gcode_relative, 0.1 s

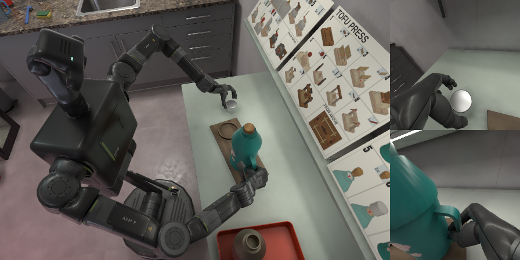R 552 112 896, -24 67 -71, 94 34 0, 0, tips 14 40 123, 23 47 125, 6 49 125, -10 41 61, -21 40 55. L 419 507 881, 33 -17 -93, -45 -89 0, 74, tips 15 -2 125, 24 -91 126, 6 -91 125, -10 -41 67, -21 -39 60. Base. Camera 445 -368 1849, -15 56 -82, 98 17 -7

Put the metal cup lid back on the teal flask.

T2 G91 G1 X2.0 Y-1.0 Z-6.4 A0.0 B0.0 C0.0 S74.1
